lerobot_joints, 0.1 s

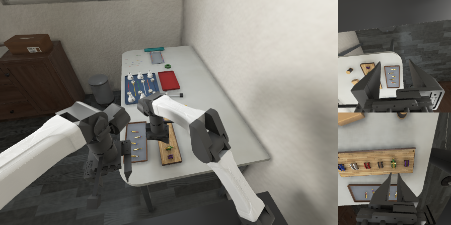R joints 32 52 52 78 89 -50, 457 -93 98, -3 0 -100, -99 15 3, 17. L joints 39 5 90 83 91 39, 249 113 233, 3 0 -100, 1 100 0, 75. Camera 33 -16 728, 69 -14 -71, -19 -98 0
{"right_j1.pos": 31.7, "right_j2.pos": 52.2, "right_j3.pos": 51.5, "right_j4.pos": 77.7, "right_j5.pos": 89.4, "right_j6.pos": -49.6, "right_grip.pos": 22, "left_j1.pos": 39.3, "left_j2.pos": 5.3, "left_j3.pos": 90.2, "left_j4.pos": 83.3, "left_j5.pos": 91.0, "left_j6.pos": 39.0, "left_grip.pos": 100}

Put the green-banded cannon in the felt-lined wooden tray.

{"right_j1.pos": 32.3, "right_j2.pos": 55.0, "right_j3.pos": 50.8, "right_j4.pos": 76.4, "right_j5.pos": 89.4, "right_j6.pos": -54.9, "right_grip.pos": 22, "left_j1.pos": 39.3, "left_j2.pos": 5.3, "left_j3.pos": 90.2, "left_j4.pos": 83.3, "left_j5.pos": 91.0, "left_j6.pos": 39.0, "left_grip.pos": 100}
